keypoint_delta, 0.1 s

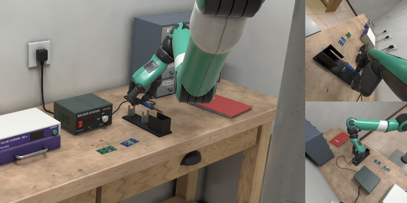R -1 618 1598, -19 92 33, -77 7 -64, 2, tips 25 41 133, 27 71 136, 9 56 78. Camera 685, 3 36 93, 100 -7 0

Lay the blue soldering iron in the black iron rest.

R496501495497501497504500503t501503499i501496498m500500502
